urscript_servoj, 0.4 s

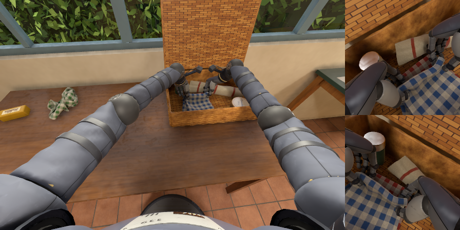R joints 64 19 -44 38 63 -70 -1, 704 -204 51, -31 22 -92, 93 24 -26, 17, tips 15 32 124, 21 60 126, 4 68 125, -12 62 121, -27 75 110. L joints 72 -10 -71 26 61 -57 42, 691 -89 51, -25 -28 -92, -97 2 26, 11, tips 15 -33 124, 22 -58 125, 4 -61 125, -13 -61 122, -29 -63 110. Torso joints 690. Base. Head 0 52. Camera 126 0 595, 62 0 -79, 0 -100 0
servoj([1.1163, 0.3303, -0.7688, 0.6681, 1.1044, -1.2176, -0.0170]) # right
rq_move(210) # right
set_thumb([0.015, 0.032, 0.124]) # right
set_index([0.021, 0.060, 0.126]) # right
set_middle([0.004, 0.068, 0.125]) # right
set_ring([-0.012, 0.062, 0.121]) # right
set_little([-0.027, 0.075, 0.110]) # right
servoj([1.2556, -0.1826, -1.2332, 0.4612, 1.0560, -0.9943, 0.7349]) # left
rq_move(225) # left
set_thumb([0.015, -0.033, 0.124]) # left
set_index([0.022, -0.058, 0.125]) # left
set_middle([0.004, -0.061, 0.125]) # left
set_ring([-0.013, -0.061, 0.122]) # left
set_little([-0.029, -0.063, 0.110]) # left
set_torso([0.690])
set_base([0.000, 0.000, 0.0000])
set_head([0.0010, 0.9070])

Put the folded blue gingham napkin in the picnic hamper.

servoj([1.1066, 0.3337, -0.7683, 0.6759, 1.1045, -1.2130, -0.0160]) # right
rq_move(188) # right
set_thumb([0.015, 0.027, 0.124]) # right
set_index([0.021, 0.067, 0.125]) # right
set_middle([0.004, 0.067, 0.125]) # right
set_ring([-0.012, 0.067, 0.122]) # right
set_little([-0.028, 0.070, 0.110]) # right
servoj([1.2575, -0.1717, -1.2789, 0.4784, 1.0912, -0.9833, 0.7514]) # left
rq_move(190) # left
set_thumb([0.015, -0.026, 0.124]) # left
set_index([0.021, -0.067, 0.126]) # left
set_middle([0.004, -0.067, 0.125]) # left
set_ring([-0.012, -0.067, 0.122]) # left
set_little([-0.027, -0.068, 0.109]) # left
set_base([0.000, 0.000, -0.0001])
